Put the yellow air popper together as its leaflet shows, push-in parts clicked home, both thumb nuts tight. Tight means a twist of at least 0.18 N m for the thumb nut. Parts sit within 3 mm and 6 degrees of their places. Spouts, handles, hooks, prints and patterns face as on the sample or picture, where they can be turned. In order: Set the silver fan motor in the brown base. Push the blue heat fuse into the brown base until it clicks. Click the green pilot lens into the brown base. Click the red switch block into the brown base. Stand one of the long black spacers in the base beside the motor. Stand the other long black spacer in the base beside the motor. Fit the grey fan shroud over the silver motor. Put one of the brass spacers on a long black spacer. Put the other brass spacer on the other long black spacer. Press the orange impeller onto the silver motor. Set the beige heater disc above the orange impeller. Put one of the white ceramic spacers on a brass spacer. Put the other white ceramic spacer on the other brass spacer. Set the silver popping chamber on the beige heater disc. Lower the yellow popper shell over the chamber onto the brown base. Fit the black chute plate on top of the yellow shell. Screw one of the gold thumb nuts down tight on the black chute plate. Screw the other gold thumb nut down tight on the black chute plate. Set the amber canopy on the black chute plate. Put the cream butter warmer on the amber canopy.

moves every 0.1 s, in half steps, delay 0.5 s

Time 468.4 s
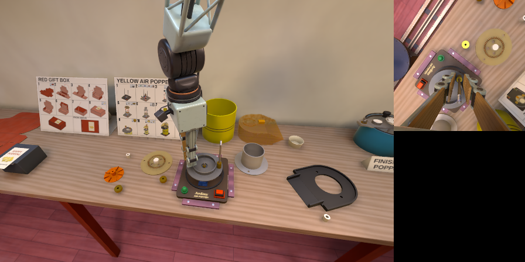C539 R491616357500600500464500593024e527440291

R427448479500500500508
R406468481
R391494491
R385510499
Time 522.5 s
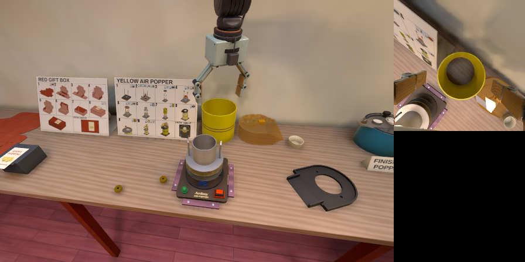C539 R522593416495599511593500537171e552447309

hold
hold
hold
hold
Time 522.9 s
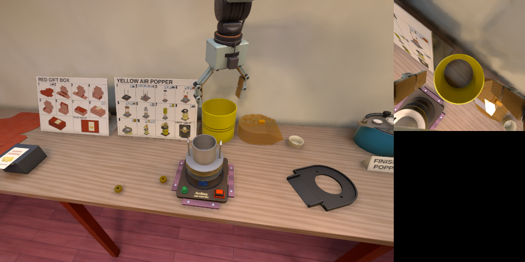C539 R522594417495599513593500537171e551447309

R500516500
R500530500
R500544500
R500542500
R500534500
R500524500500500500460
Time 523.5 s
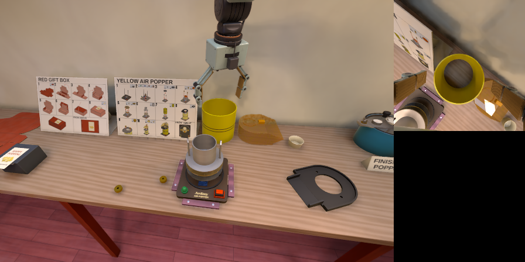C539 R522595416495599513593500537171e551448309

R501510498500500500460
R500504500500500500460
R500498500500500500460
R500498500500500500490
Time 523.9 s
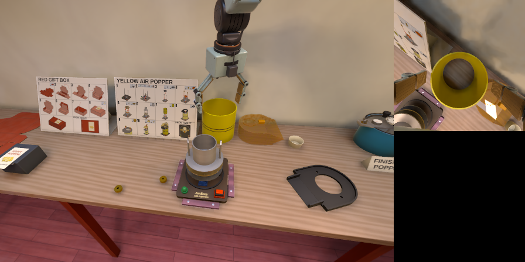C539 R522604417495599513593500537171e550452313

R500498500500500500490
R500496500500500500490
R500482500
R500464500500498500500
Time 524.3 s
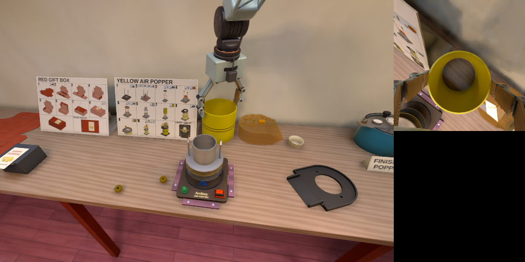C539 R522605417495599513593500537151e550452313

R500432500500486500500
R500406500500474500500
R500388500500462500500
R500386500500452500500
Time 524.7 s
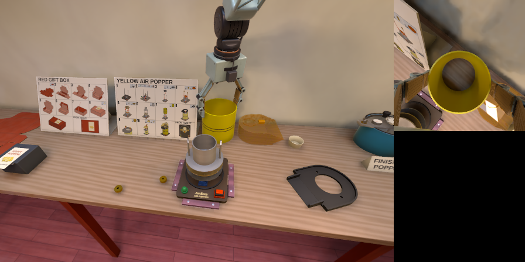C539 R522604417495599513593500537150e550452313

R499388497499448502500
R498390487499448502500
R492398468500448500500
R484410446500448500500
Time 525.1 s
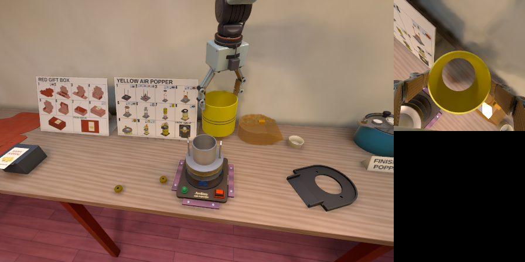C539 R522589416494599512587499549150e553444306

R476434421500448500500
R471458405498448499500
R468480394496448500500
R467494392496448500500
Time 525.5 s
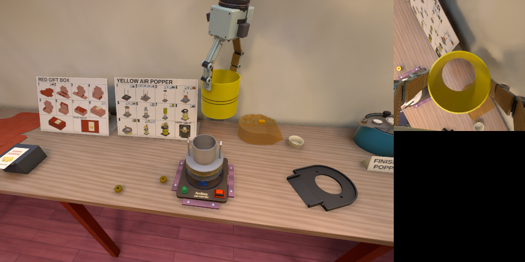C539 R522565415489599509562500579150e556437299

R467500392496448500500
R468500390496448500500
R469500393496448500500
R469502397496450500500
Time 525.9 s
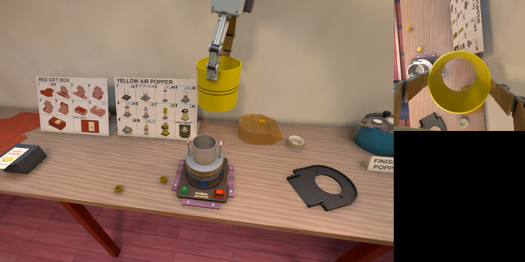C539 R516553394487599505522498598150e556426284

R474506409496462500500
R478512427496476500500
R486518454496488500500
R493520478
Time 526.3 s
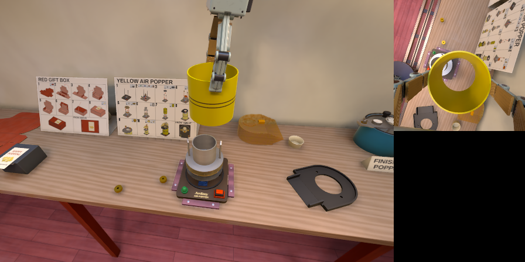C539 R509553371486599500483498598150e555418271

hold
R500504500
hold
hold
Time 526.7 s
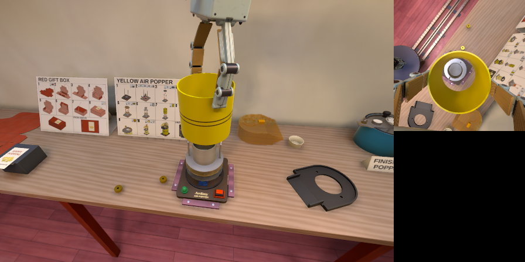C539 R504555356487599497463498593150e554414263

hold
R500514500
R500532500
R499558502
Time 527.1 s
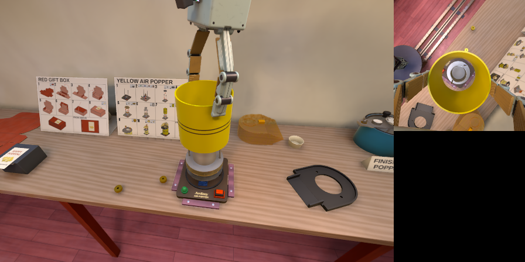C539 R504557355487599495463500593150e553415264

R500574500
R500586500
R501584498
R501584498
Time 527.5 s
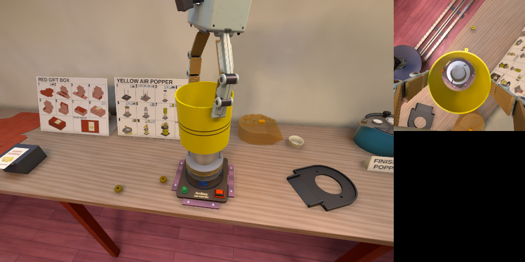C539 R504560355487599495463499593150e553415265

R501582498
R500580500
R500572500
R500556500
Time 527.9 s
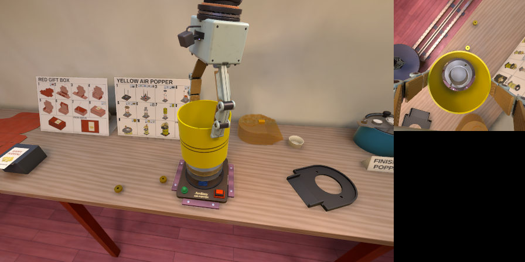C539 R504578355487599495463500593150e549420274

R501538498
R501524498
R501516498
R500506500
